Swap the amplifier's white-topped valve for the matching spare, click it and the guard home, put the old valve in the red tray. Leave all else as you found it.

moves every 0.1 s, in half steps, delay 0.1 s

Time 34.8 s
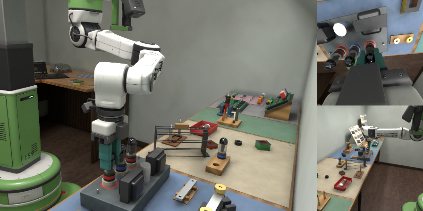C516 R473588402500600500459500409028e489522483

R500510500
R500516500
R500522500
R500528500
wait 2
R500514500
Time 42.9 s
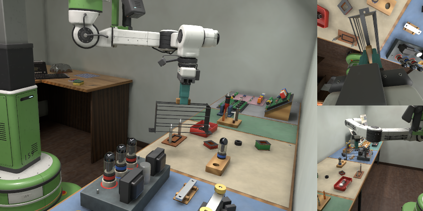C516 R525555473500600500500500400015e512505552

R438448424500576500500e501466424
R436474421500578500500e499484418
R437492420500580500500e496496418
R437496420498580501500e493500420
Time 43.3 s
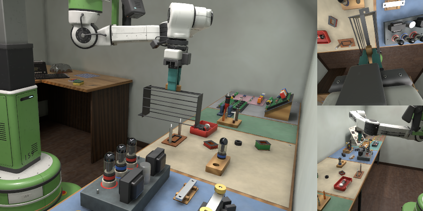C516 R512546457500600500447500416015e512501536

R436498421498580501500e489502418
R436498421499580498500e484500419
R436498421499580498500e479498416
R436498421500578500500e474494415
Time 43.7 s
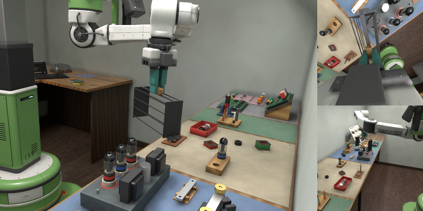C516 R500546442500600500411500454015e510501522

R436498421500578500500e469496416
R438498424498578501500e466498418
R444496432498568501500e466498428
R454498445500556500500e468496441
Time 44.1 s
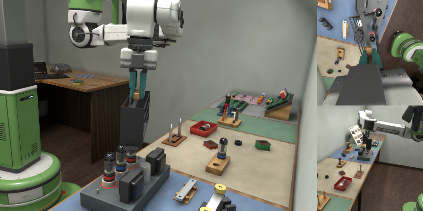C516 R485546423499600501402499517015e502500500

R470506463499538498500
R484512479497522500500
R494510492498510501500
hold
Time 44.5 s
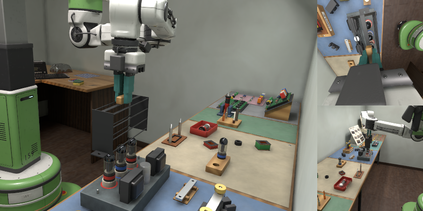C516 R479548416500600500409500541015e499501495

hold
hold
hold
R498510501
R498528501
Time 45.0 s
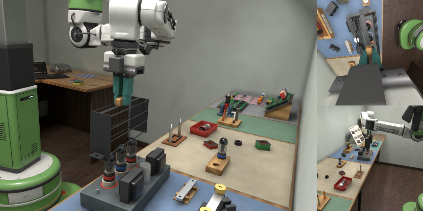C516 R479549416500600500409500542015e499502495

R500554500
R500570500
R498574501e502536503
R498564501
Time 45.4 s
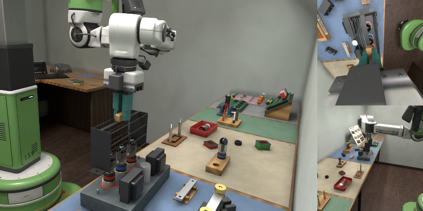C516 R479561415500600500409500542015e499508495

R501548502502500499500
R498532501
R498520501
R500514500
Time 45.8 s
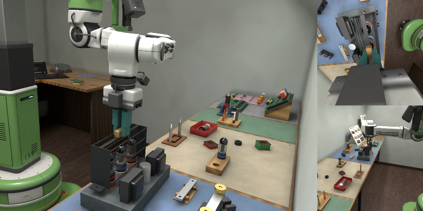C516 R479571416500600500409500542015e499514496

R500508500
hold
hold
hold
hold
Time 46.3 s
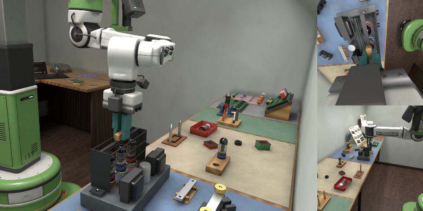C516 R479573416500600501409500542015e499515495

hold
R500496503
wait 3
R498504501
R498510501
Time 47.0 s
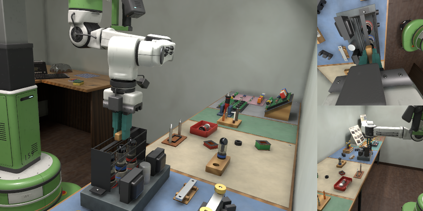C516 R479573416500600500409500542015e499515496

R500514500
R500512500
R498518501
R498524501
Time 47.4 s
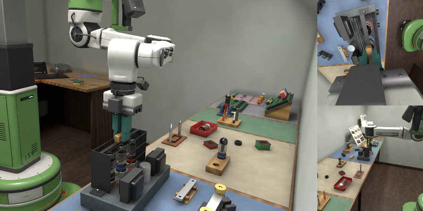C516 R479574416500600500409500542015e499516496

hold
hold
R500512503
R500502503
R500496503
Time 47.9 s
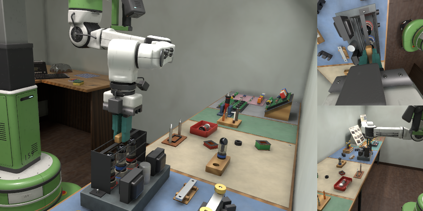C516 R479574416500600500409500542015e499516496

R498492501
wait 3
R498496501500500500513
R498498501
Re501492502
hold
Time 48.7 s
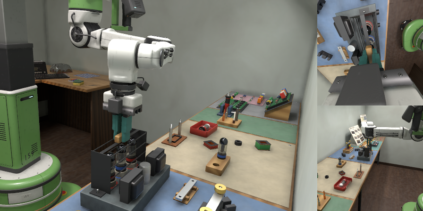C516 R479574416501600500409500542015e499516496

hold
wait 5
R500500500
R502502499
hold
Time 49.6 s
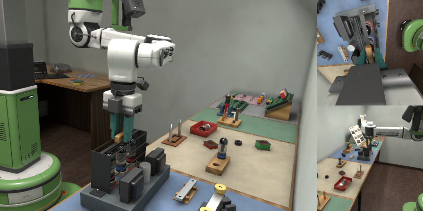C516 R479574416500600500409500542028e499515496

R500500500
hold
R498496501500500500540
R500480500500500500540
R500460500500500500540
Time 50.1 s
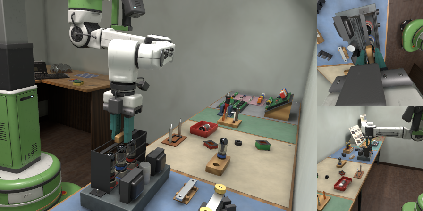C516 R479574416500600500409500542028e499515496

R500430500500500500540
R500404500500500500540
R500396500500500500540e498444497
R500408500501500502540e495442496
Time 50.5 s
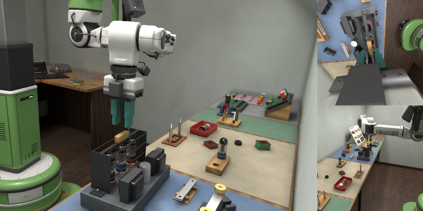C516 R479561416500600500409500542028e499509496

R498432501501500502540
R500454500500500500540
R500478500500500500539
hold
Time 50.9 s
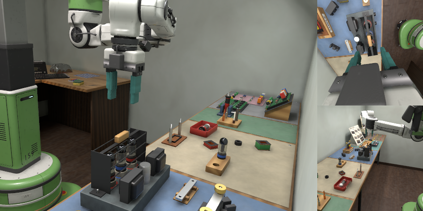C516 R479545416500600500409500541064e499500495

hold
hold
hold
hold
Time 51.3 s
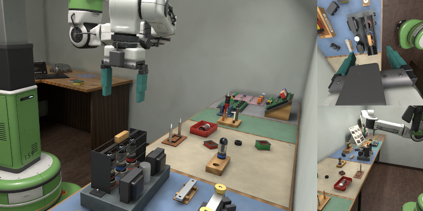C516 R479545416500600500409500541094e498499495

hold
hold
hold
hold
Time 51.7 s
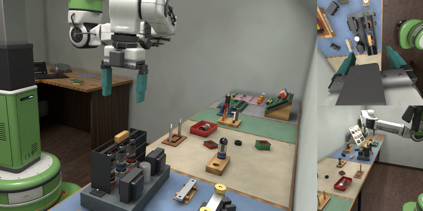C516 R479545416500600500409500541094e498499495

R500498500
hold
hold
hold
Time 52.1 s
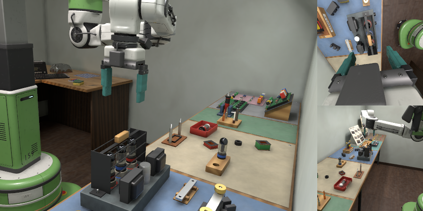C516 R479544416500600500409500541094e498499495

done
